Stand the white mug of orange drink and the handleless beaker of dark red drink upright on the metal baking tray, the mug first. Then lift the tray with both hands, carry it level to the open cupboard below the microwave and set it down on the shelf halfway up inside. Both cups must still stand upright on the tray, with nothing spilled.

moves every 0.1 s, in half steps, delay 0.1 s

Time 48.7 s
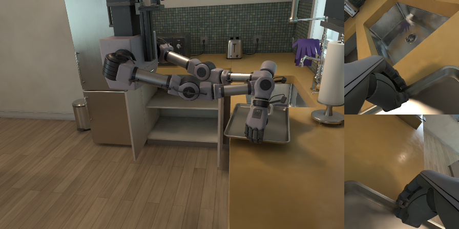C524 R583643491508598519454520414001t515539623i521555625m505556625r488562622l469559609e515596531 L617643579493598480477479405000t515459623i521444625m505444626r488437622l469440609e539595596

Rl499497499 Ll498501500
Rl499498499 Ll498501500
R503492500l499499500 L504492498l498501500
Rl499499500 Ll498501500
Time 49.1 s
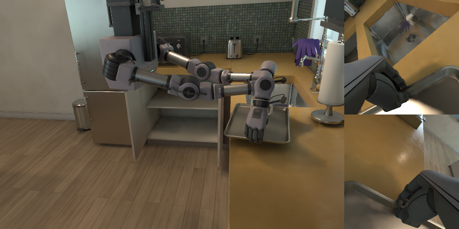C524 R583643491508598519454520414001t515539623i521555625m505556625r488562622l469559609e515596531 L617643579493598480477479405000t515459623i521444625m505444626r488437622l469440609e539595596

Rl499499500 Ll498502500
R503494500500502503500m500491495l499498500 Lt507473487l498502500
Rl499498500 Ll498502500
Rl499498500 Ll498502499
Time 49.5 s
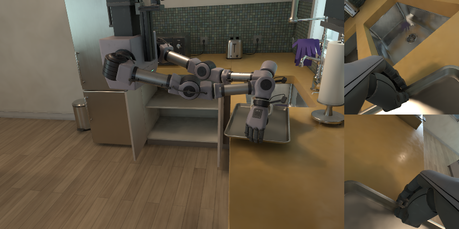C524 R584642491507598519453520414001t515539623i521555625m505556625r488562622l469559609e515595531 L617643579493598480477479405000t515459623i521444625m505444626r488437622l469440609e540594596

Rl499497499 Lt506473487l498502499
Rl499497499 Ll498502500
Rl499497499 Ll497501500
Rl499498500 Ll497501500
